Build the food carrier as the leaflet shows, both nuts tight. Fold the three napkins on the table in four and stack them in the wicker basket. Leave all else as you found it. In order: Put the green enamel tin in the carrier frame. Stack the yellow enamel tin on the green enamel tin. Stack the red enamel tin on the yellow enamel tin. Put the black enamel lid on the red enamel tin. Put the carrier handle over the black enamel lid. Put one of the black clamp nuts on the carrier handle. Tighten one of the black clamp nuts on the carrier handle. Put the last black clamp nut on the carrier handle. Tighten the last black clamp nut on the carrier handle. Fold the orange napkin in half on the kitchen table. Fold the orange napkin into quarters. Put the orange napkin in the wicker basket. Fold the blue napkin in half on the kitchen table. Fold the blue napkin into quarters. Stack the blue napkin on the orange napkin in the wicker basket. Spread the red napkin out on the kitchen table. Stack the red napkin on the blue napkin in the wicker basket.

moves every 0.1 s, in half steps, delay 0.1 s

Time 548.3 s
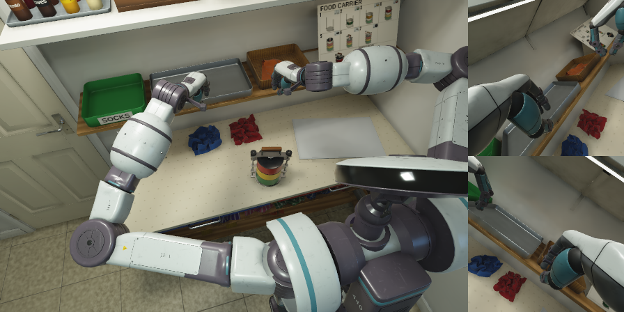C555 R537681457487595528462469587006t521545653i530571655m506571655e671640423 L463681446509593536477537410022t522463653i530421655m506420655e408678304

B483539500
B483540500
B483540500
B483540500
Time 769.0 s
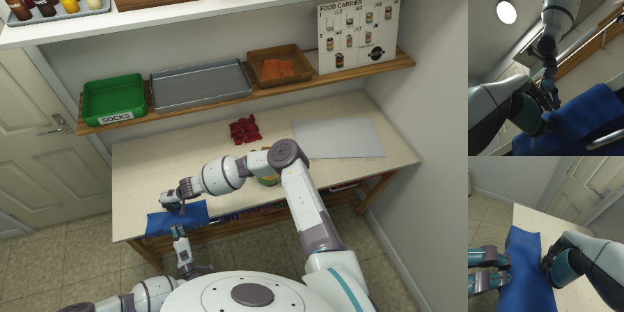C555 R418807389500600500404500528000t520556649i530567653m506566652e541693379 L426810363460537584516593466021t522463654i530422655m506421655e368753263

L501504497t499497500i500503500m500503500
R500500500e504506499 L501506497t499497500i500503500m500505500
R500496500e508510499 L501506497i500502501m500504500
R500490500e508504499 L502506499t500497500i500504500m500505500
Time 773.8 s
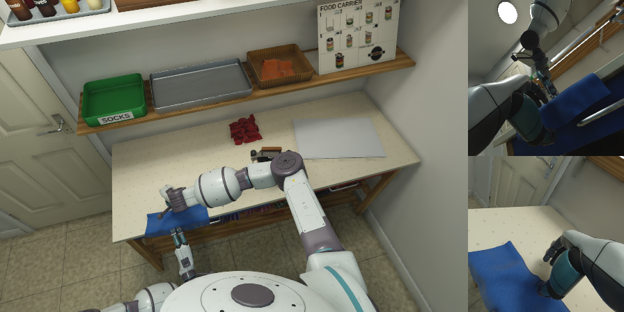C555 R418799392498600503442497581053t522521653i530594655m506594655e544707376 L426820358459538583517593466066t521485653i530399655m506398654e372758259

Lt500511500i500489500m500490500
Li500493500m500493500
hold
hold
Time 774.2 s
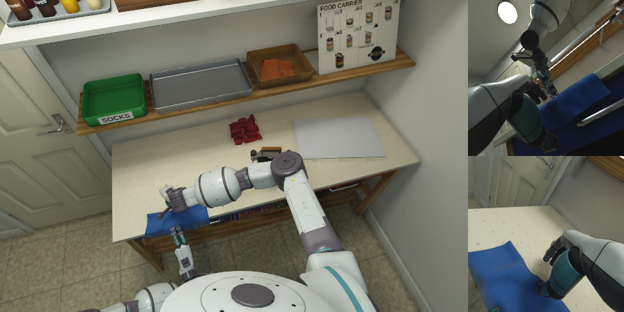C555 R418799392498600503442497581053t522521653i530594655m506594655e544707376 L426820358459538583517593466093t521498653i530385655m506385654e372758259

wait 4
L497500499
hold
L500500500
hold
R500502500
R506510498497500499500
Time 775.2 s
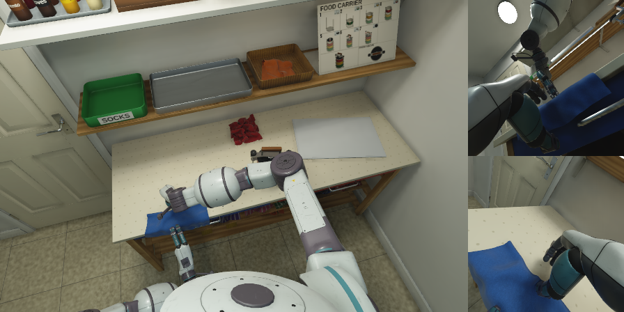C555 R418799392498600503442497581053t522521653i530594655m506594655e544707376 L426820358459538583517593466094t521499653i530385655m506385654e372758259

R511518496
R509524497497500499500
R506524498
R502520499
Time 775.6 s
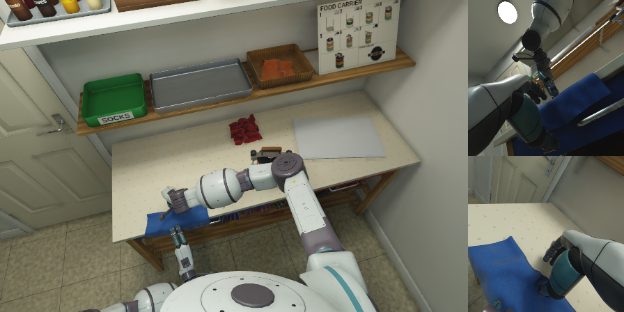C555 R420803391499600501441499581053t522521653i530594655m506594655e545709376 L426820358459538583517593466094t521499653i530385655m506385654e372758259

R500516500e494504500
R498512501
R498508501
hold
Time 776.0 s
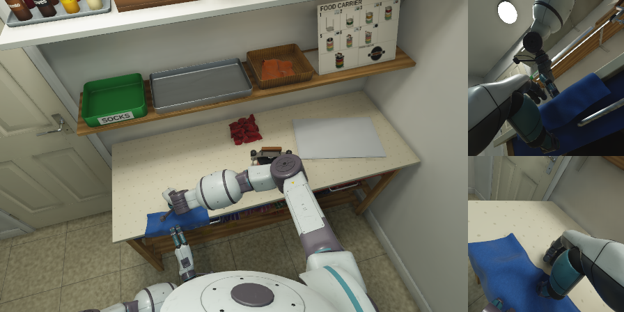C555 R420806391499600501441499581053t521521653i530594655m506594655e544711376 L426820358459538583517593466094t521499653i530385655m506385654e372758259

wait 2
Rt500502500i500498500m500499500
Rt501505499i500495499m500498499
Rt501510499i500492499m500496499
Rt501517498i500488498m500495499
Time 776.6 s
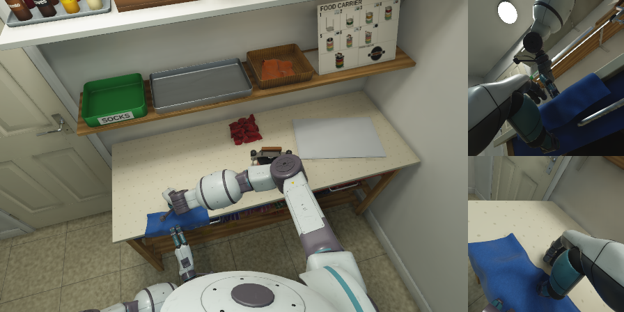C555 R420806391499600501441499581050t521522653i530593655m506593654e544711376 L426820358459538583517593466094t521499653i530385655m506385654e372758259

Rt501517497i500490498m500495499
Rt501513498i500493499m500495500
Rt500493501i500505501m500500501
R500502500t499488503m500501501
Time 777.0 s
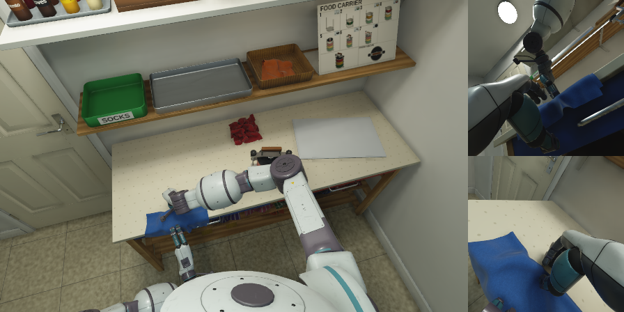C555 R420806391499600501441499581026t522538651i530581653m506587653e544711376 L426820358459538583517593466094t521499653i530385655m506385654e371758259

Rt499491503i500505502m500500501
Rt499495502i500501501
R502506499502500499500t500500501i500497500m500497500
Rt500503500m500499500
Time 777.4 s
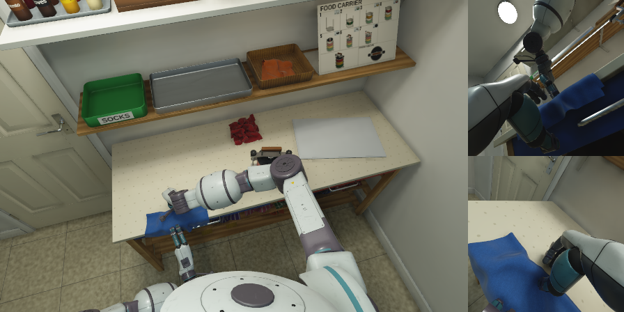C555 R420806391499600501442499581035t521532653i530587655m506587655e544711376 L426820358459538583517593466094t521499653i530385655m506385654e372758259

Rt500507499i500495499m500498499
Rt501512498i500493499m500496499
Rt501516496i500491498m500495499
Rt502519494i500490497m500494498
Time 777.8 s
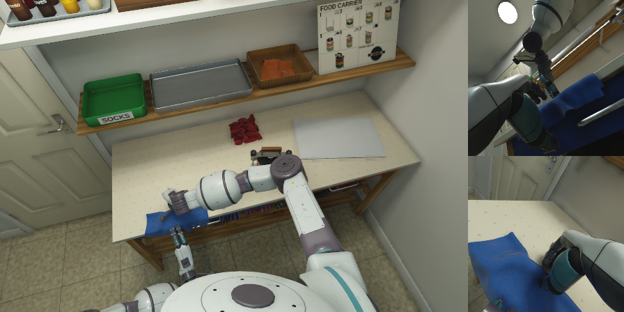C555 R420806391499600501442499581028t522535653i530582654m506585654e544711376 L426820358459538583517593466094t521499653i530385655m506385654e372758259

Rt501514496i500492498m500495499
Rt501509498i500495499m500496499
R499500498501500502500t500502500
Rm500498500
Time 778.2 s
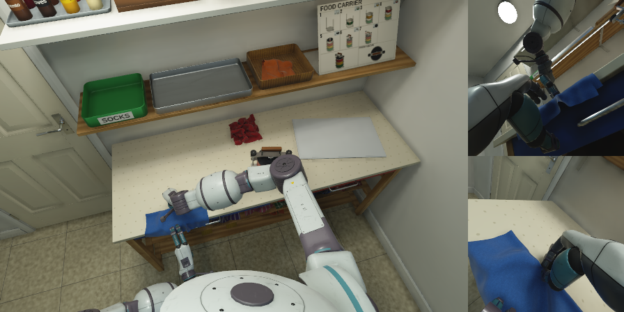C555 R420807391499600502442498581002t523553649i530572652m506578652e544711376 L426820358459538583517593466094t521499653i530385655m506385654e371758259

Rt500498501i500499501m500499501
Rt499496502i500501501m500500501
Rt499494503i500502501
Rt499494502i500503501m500500501
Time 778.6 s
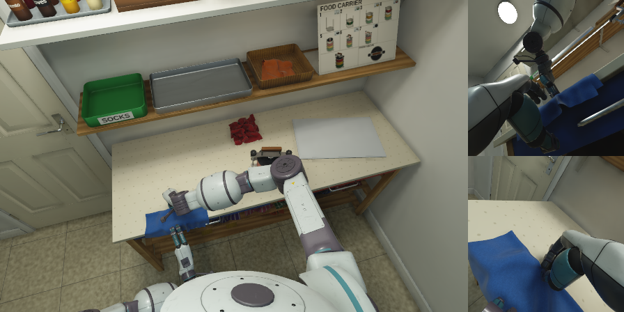C555 R420807391499600502442498581003t523551650i530572653m506577653e545711376 L426820358459538583517593466094t521499653i530385655m506385654e371758259

Rt499486503i500508502m500502501
Rt499484503i500506502m500502501
Rt499484503i500506502
Rt499487502
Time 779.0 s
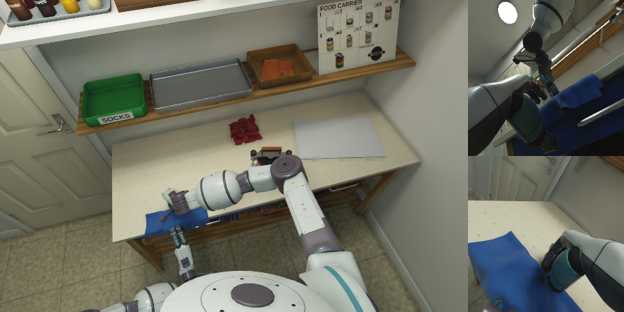C555 R420806391498600502442498581015t522543652i530577654m506578654e544711376 L426820358459538583517593466094t521499653i530385655m506385654e371758259

Rt499489502i500502500
hold
Rt500492502
Ri500499500
Rt500494501
Rt500495501
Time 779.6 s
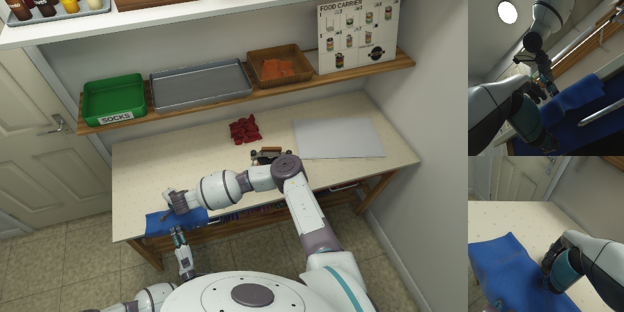C555 R420806391499600501442498581024t521535653i530580655m506579654e544711376 L426820358459538583517593466094t521499653i530385655m506385654e372758259

Ri500499500
R506508494
R509508490t500496501
R510508488
R510508488
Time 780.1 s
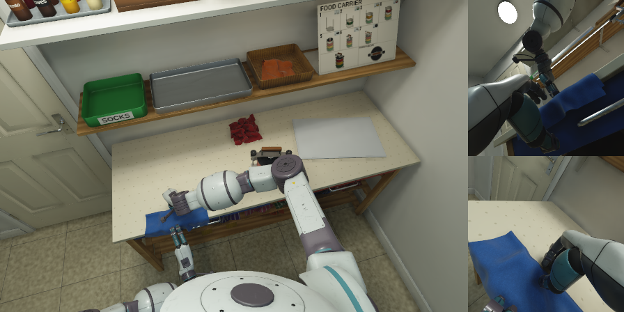C555 R420806390499600502442498581022t521537653i530579655m506579654e545711376 L426820358459538583517593466094t521499653i530385655m506385654e372758259

R510508486
R508508487
R508508487
R509506488
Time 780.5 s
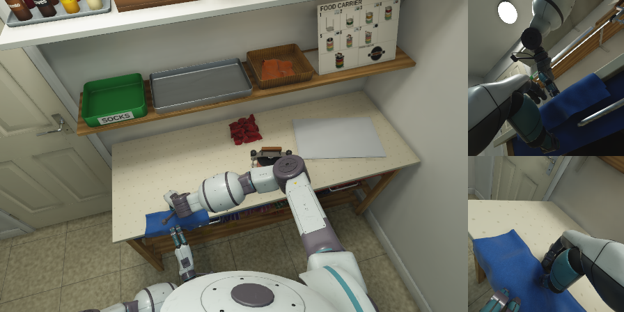C555 R422806388498600502442498581020t521538653i530579655m506579654e547712376 L426820358459538583517593466094t521499653i530385655m506385654e372758259

R507498491t500492502
R504490494t500490502i500502500m500502500
R502486489499500498500t500488501i500506500m500506500e499486504
R503486484t500492499i500509500m500509500e497484503
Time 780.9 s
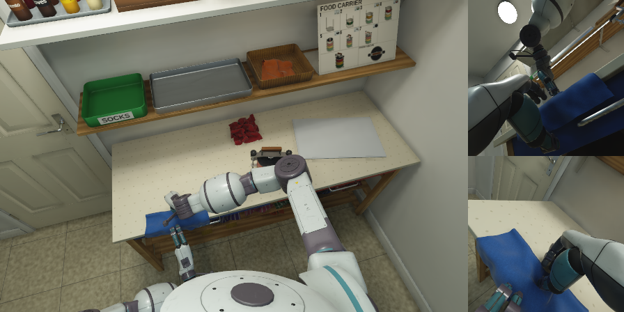C555 R423805386499600502442498581027t521532655i530579655m506579654e548712376 L426820358459538583517593466094t521499653i530385655m506385654e371758259

Rt500497498i500508500m500508500
R501500496497500499500t500501499
hold
R500504500
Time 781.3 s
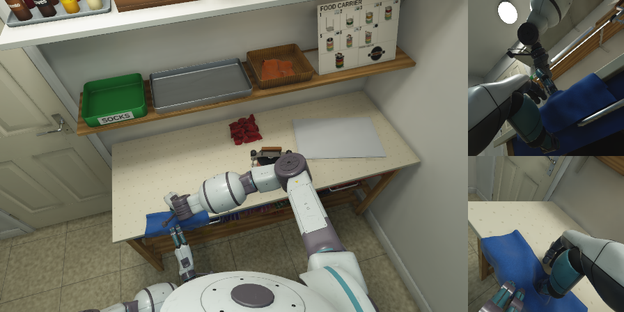C555 R424803384500600501442499581042t521526653i530588655m506588654e548710376 L426820358459538583517593466094t521499653i530385655m506385654e372758259

R500508500
R499514498
R499514498
R500512500
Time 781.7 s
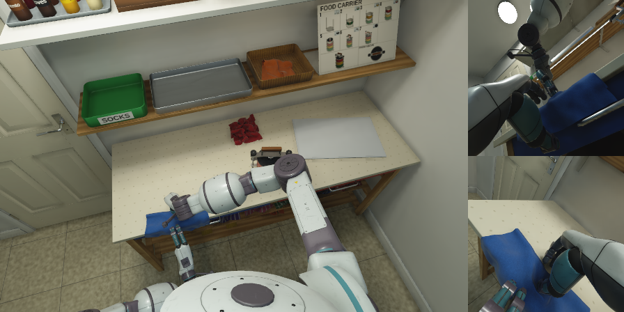C555 R424805384500600500442500581042t521527654i530589655m506589654e548711376 L426820358459538583517593466094t521499653i530385655m506385654e372758259

hold
R501506502t500503500i500498500m500498500
Rt500506499i500497499m500499500
R499506503t501510498i500495499m500498499
R498506505t500504500i500498500m500498500
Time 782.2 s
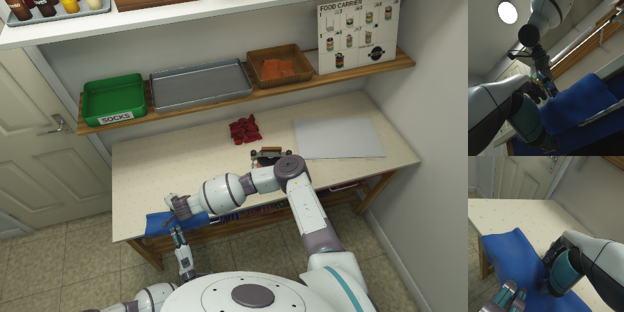C555 R423806384500600500442500581040t521527654i530587655m506588654e547711376 L426820358459538583517593466094t521499653i530385655m506385654e372758259

R496506508t500505499i500498500m500499500
R496504506503500501500t501512498i500494499m500496500
R498506505t502523494i500487497m500493498
R498506505t502525493i500486496m500492498
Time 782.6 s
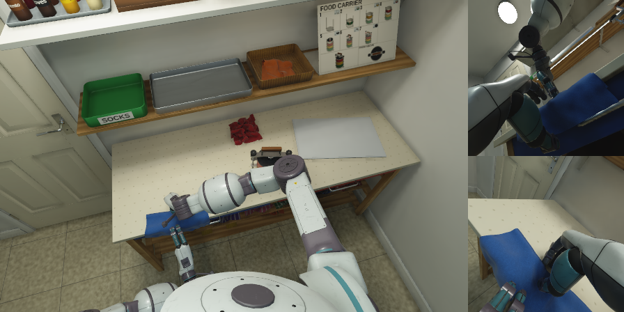C555 R423806385500600500442500581032t521532653i530583654m506586654e547712376 L426820358459538583517593466094t521499653i530385655m506385654e372758259

R498504505t502519494i500489497m500493498
R497500503i500493498m500495499
R497500503t500504499m500496499
Rt500501500i500496499m500498500
